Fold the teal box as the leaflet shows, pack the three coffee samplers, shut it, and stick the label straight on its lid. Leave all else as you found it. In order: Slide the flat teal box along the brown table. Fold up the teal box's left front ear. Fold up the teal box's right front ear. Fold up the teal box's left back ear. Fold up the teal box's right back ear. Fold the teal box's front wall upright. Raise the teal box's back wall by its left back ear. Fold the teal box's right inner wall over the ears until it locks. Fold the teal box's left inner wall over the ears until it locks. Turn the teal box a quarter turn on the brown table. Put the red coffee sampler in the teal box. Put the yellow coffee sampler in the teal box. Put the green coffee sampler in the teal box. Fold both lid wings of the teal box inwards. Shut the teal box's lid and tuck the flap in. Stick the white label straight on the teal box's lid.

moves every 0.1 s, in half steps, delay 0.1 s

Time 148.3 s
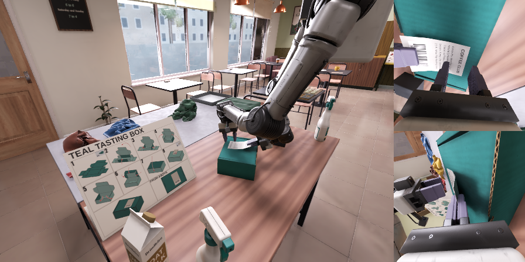C526 R568624464417547531544588484000e620566521 L546622472519598494408520534041e559564398

L535524487
L537528487
L523526492
L508518497
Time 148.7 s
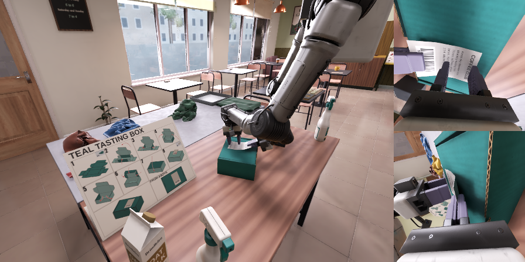C526 R568625463417547531544588484000e620566520 L552626470519598494408520534041e562566396

R500500500500500500514 L502512498
L502508500
L502508500498500498500
hold
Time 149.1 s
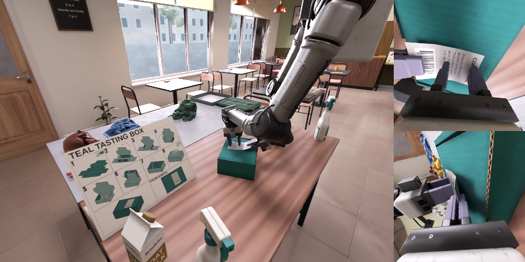C526 R568625463417547531544588484008e620566520 L552628470518598494408520534040e563566395

hold
hold
R500500502
hold
hold
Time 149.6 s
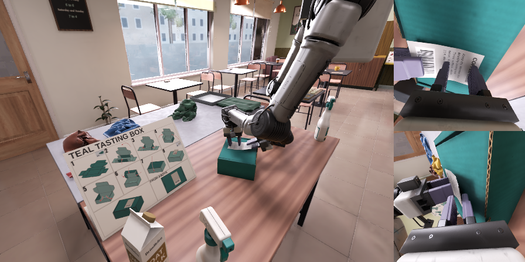C526 R568625463417547531544588483014e620566520 L552628470519598493408520533040e563566396

hold
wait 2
R506498498
R514494495
R529488494
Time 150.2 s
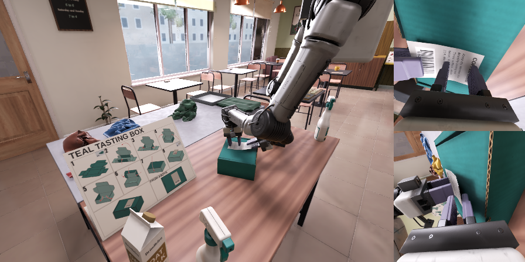C526 R568625463417547531544588483014e620566520 L552628470519598493408520533040e563566396

R540480495500500500540 L504508498500502500500
R558468506500500500540e522498524 L508500497504502506500
R569458519500500500540 L514494495507500517500
R580448534500500500540 L525496492510500525500
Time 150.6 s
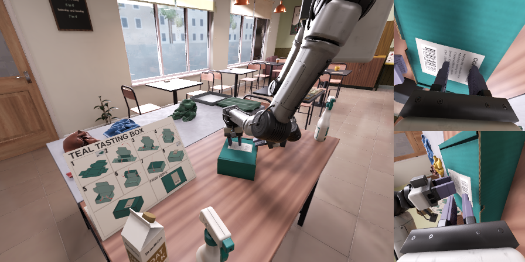C526 R578620463417547530544588483018e624566523 L553627470515599494407516534041e563566395

R581444540500500500538e558486558 L531504490510500527500
R571450539e566486551 L527518490509500521500
R554462530 L516524495505500512500
R529478518 L504518496502500506500
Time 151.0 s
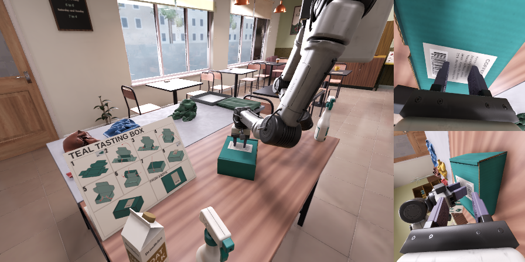C526 R593609471417548530545588483054e634564534 L558629468499600501406499535041e568568388

hold
L502500496500500500500
L508492495
L523490492
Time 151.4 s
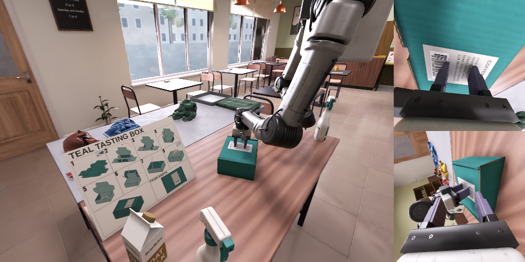C526 R595608472417547530544588483060e638563536 L559629468497600501406497535041e569568388

L533496488
L529510490
L517518493
L504516498
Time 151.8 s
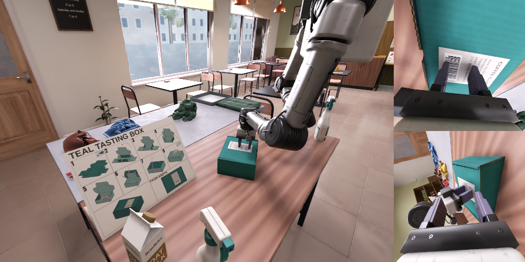C526 R595608472417547530544588483060e638563536 L564630466497600501406497535041e572569385

L502512500
hold
hold
L500500498500500500509
L498484494500500500519
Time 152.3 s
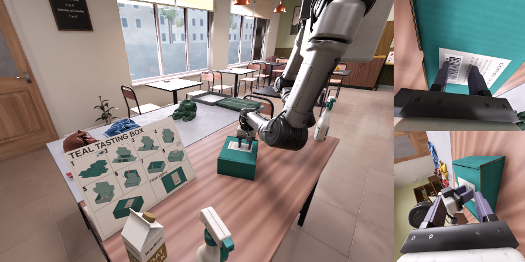C526 R595608472417547530544588483060e638563536 L564630466497600501406497535041e572569385

L485458481
L470440466
L452436444
L443438430
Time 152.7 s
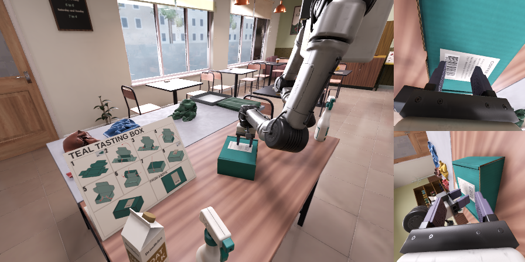C526 R595608472417547530544588483060e638563536 L561623462497600501406497535058e570568380

L437442423
L439446425
L448456438
L461466453
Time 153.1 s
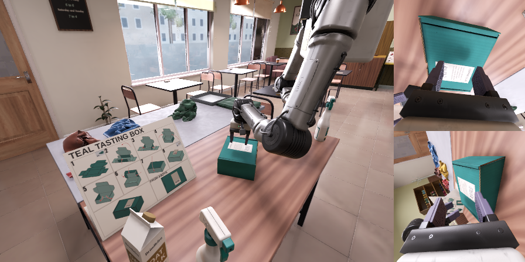C526 R595608472417547530544588483060e638563536 L550611447497600501406497535060e562563366

L480482474
hold
hold
hold
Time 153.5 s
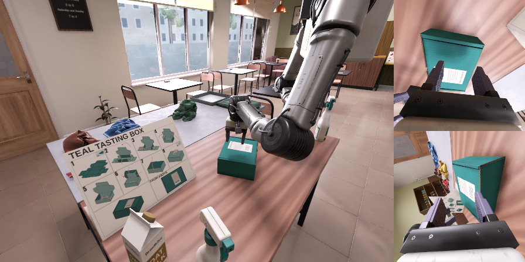C526 R595608472417547530544588483060e638563536 L545606441497600501406497535060e559559360

hold
hold
hold
hold
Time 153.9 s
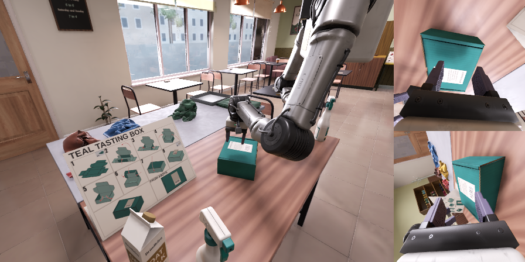C526 R595608472417547530544588483060e638563536 L545606441497600501406497535060e559559360

hold
hold
hold
hold
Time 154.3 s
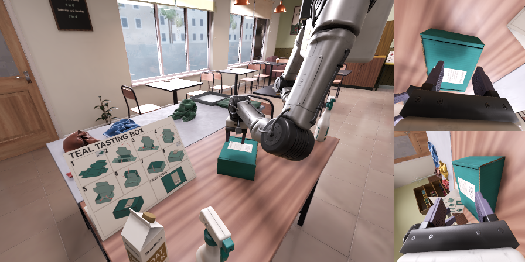C526 R595608472417547530544588483060e638563536 L545606441497600501406497535060e559559360

done
